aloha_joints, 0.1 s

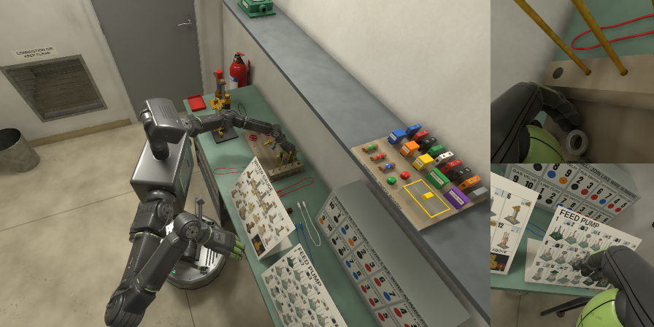R joints 28 94 18 137 -81 93 -132, 304 -315 1205, -1 0 -100, 100 0 -1, 96, tips 15 -12 123, 21 106 124, 4 106 125, -13 107 122, -28 104 102. L joints 54 47 -59 57 81 -45 -22, 611 389 847, -1 1 -100, -94 34 1, 38, tips 15 -20 124, 24 -73 125, 6 -73 125, -10 -40 67, -22 -39 60. Torso joints 471. Base. Camera 359 -625 2114, 0 60 -80, 100 6 4
[0.947, 0.827, -1.037, 0.986, 1.419, -0.777, -0.376, 0.40, 0.015, -0.020, 0.124, 0.024, -0.073, 0.125, 0.006, -0.073, 0.125, -0.010, -0.040, 0.067, -0.022, -0.039, 0.060, 0.487, 1.634, 0.310, 2.400, -1.414, 1.630, -2.300, 1.00, 0.015, -0.012, 0.123, 0.021, 0.106, 0.124, 0.004, 0.106, 0.125, -0.013, 0.107, 0.122, -0.028, 0.104, 0.102, 0.471, 0.000, 0.000, 0.000]

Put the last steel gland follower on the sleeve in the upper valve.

[0.948, 0.829, -1.037, 0.989, 1.417, -0.781, -0.373, 0.39, 0.015, -0.023, 0.124, 0.024, -0.071, 0.125, 0.006, -0.071, 0.125, -0.009, -0.040, 0.066, -0.021, -0.039, 0.060, 0.486, 1.635, 0.310, 2.399, -1.414, 1.628, -2.300, 1.00, 0.015, -0.012, 0.123, 0.021, 0.106, 0.124, 0.004, 0.106, 0.125, -0.013, 0.107, 0.122, -0.028, 0.104, 0.102, 0.471, 0.000, 0.000, 0.000]
